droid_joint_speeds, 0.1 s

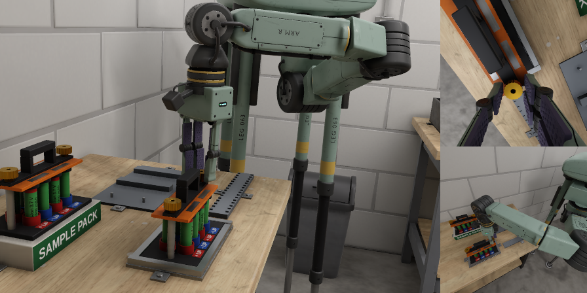R joints -13 111 86 93 68 93 -30, 646 -309 915, 0 0 -100, -78 -62 0, 30. Torso joints 580. Base. Camera 1444 -400 1165, -96 15 -25, 14 99 6

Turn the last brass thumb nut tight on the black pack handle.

[-0.03, 0.16, 0.12, 0.03, -0.16, -0.16, -2.06, 0.75, 0.000, 0.000, 0.000, 0.00]
